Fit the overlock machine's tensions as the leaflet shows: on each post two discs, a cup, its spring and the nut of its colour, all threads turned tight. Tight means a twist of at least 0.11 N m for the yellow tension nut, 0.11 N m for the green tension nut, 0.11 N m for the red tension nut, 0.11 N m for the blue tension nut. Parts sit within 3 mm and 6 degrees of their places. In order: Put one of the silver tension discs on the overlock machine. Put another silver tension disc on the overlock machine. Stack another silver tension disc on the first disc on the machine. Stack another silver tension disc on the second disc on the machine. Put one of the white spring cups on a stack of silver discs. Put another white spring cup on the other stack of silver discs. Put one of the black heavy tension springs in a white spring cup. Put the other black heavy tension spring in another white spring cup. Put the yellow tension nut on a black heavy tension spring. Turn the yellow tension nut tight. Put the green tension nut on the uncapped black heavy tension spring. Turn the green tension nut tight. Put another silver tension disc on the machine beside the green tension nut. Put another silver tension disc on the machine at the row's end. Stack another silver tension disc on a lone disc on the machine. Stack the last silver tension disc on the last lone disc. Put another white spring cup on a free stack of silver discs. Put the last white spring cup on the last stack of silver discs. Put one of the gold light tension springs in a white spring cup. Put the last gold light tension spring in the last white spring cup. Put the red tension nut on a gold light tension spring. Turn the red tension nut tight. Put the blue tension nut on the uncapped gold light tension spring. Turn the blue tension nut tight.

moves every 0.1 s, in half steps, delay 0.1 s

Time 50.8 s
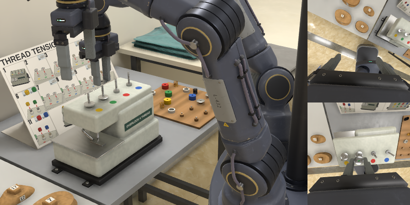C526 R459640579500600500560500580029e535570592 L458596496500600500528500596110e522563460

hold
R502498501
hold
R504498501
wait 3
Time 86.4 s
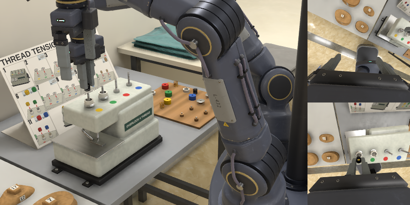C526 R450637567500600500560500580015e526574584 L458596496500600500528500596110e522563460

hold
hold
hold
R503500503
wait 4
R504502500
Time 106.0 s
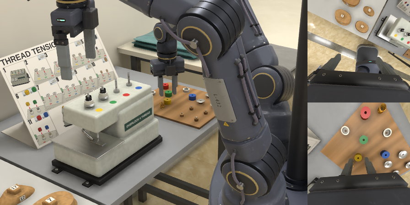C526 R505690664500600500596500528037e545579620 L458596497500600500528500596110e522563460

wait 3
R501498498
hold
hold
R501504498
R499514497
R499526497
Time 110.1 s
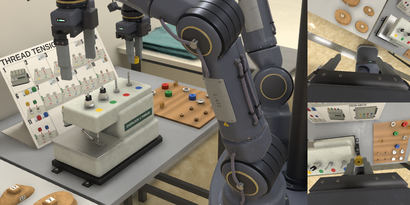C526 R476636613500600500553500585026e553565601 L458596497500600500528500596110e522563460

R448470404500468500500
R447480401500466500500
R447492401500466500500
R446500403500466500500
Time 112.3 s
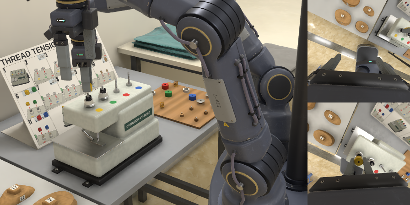C526 R450639568500600500503500600026e526574585 L458596496500600500528500596110e522563460

hold
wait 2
R502502501
R502504501
R502508501
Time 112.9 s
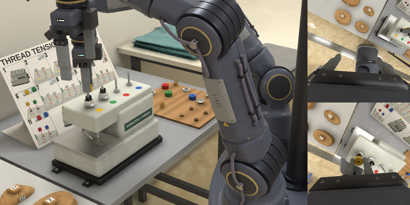C526 R450640568500600500503500600026e526574585 L458596496500600500528500596110e522563460

R502510501
R502510501
R504510501
R504510501
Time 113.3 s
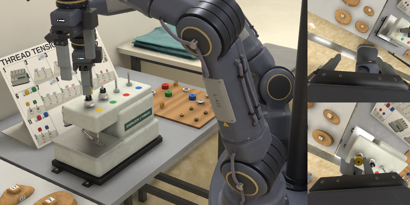C526 R450642568500600500503500600026e526574585 L458596496500600500528500596110e522563460

R502506501
hold
R502498501
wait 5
R502498501500508500500
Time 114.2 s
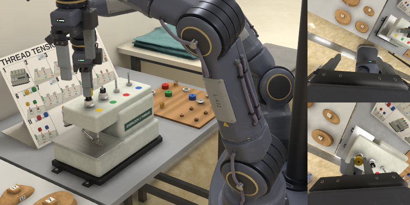C526 R450643568500600500503500600026e526574585 L458596496500600500528500596110e522563460

R502498501500544500500
R502500501500584500500
R502500501500604500500
R502500501499610502500
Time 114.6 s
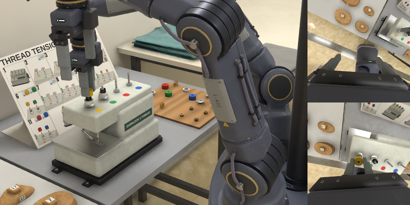C526 R450643568500600500550500586026e527574582 L458596496500600500528500596110e522563460

R502500501499610502500
R503500503500610500500
R503500503500606500500
R503500503500610500500
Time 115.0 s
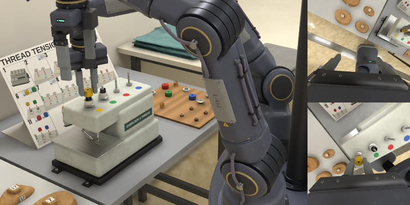C526 R450643567500600500599500515026e527573578 L458596496500600500528500596110e522563460

R503500503500610500500
R503500503500608500500
R506500502500610500500
R506500502500608500500
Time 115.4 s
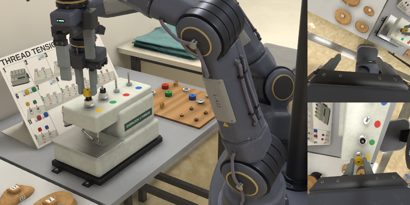C526 R450643567500600500586500449026e528572572 L458596496500600500528500596110e522563459

R506500502500608500500
R506500502500604500500
R506500502500568500500
hold
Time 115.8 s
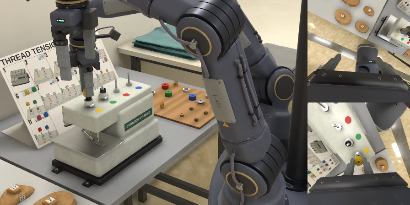C526 R450643568499600500534500406026e528572567 L458596496500600500528500596110e522563459

hold
hold
R502498501500500500500
hold
hold
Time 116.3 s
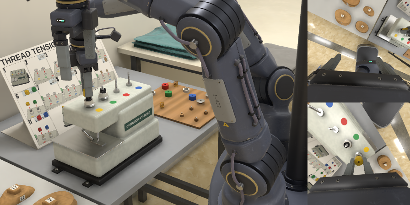C526 R450643568499600500533500406026e528572567 L458596496500600500528500596110e522563459

hold
R504498501500498500510
R504498501500500500507
R504498501500500500500
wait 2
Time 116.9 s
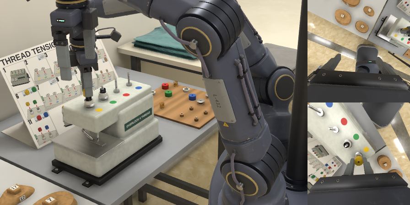C526 R450643568500600500533500406033e528572567 L458596496500600500528500596110e522563460

hold
R502500501500494500500
R503500499500478500500
R504500500500456500500
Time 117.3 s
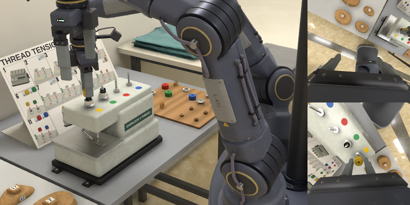C526 R450643568500600500540500408033e528572568 L458596496500600500528500596110e522563460

R504498500500424500500
R504498501500398500500
R502498501500390500500
R502498501500390500500
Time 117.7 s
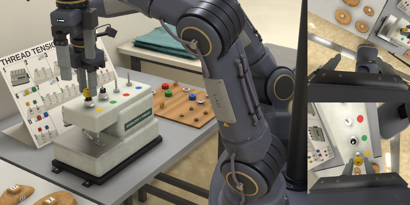C526 R450643568500600500587500451033e528572572 L458596496500600500528500596110e522563460

R502498501500386500500
R502498501502388501500
R502498501502388501500
R502500501500390500500
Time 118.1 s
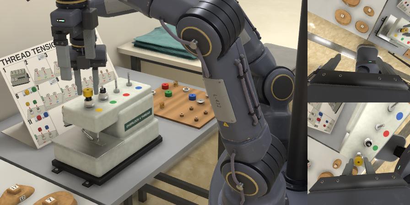C526 R450643568500600500595500531033e527573578 L458596496500600500528500596110e522563460

R502500501500388500500
R502498501500388500500
R502498501500390500500
R502498501500388500500
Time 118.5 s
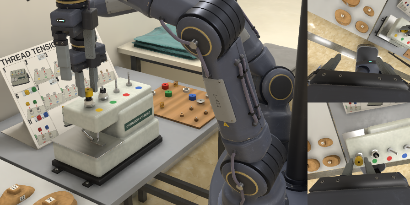C526 R450643568500600500544500590033e527574583 L458596496500600500528500596110e522563459

R504500501500386500500
R504498501502386501500
R502498501502386501500
R503498499500386500500
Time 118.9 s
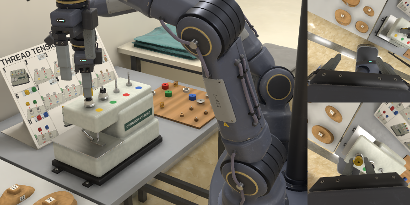C526 R450643568500600500473500596033e526575588 L458596496500600500528500596110e522563460

R502500501500390500500
R502500501500388500500
R503500499500388500500
R503498499502388501500
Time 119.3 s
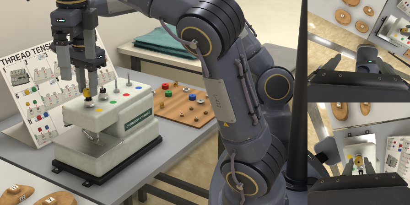C526 R450643568500600500407500538033e525577592 L458596496500600500528500596110e522563460

R502498501502388501500
R502498501500404500500
R502500501500446500500
hold
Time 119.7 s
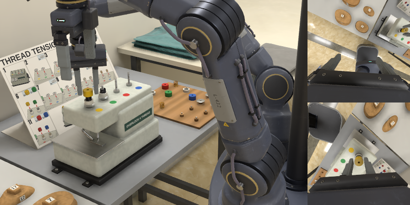C526 R450643568500600500403500476033e524579595 L458596496500600500528500596110e522563460

hold
R503498499500500500485
hold
R502498501
hold
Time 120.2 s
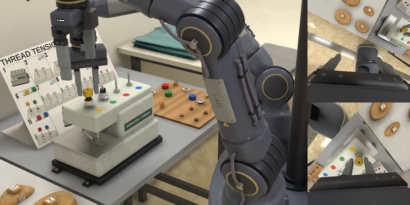C526 R450643568500600500404500474032e523579595 L458596496500600500528500596110e522563460

hold
hold
R502498501500516500500
R502498501500556500500
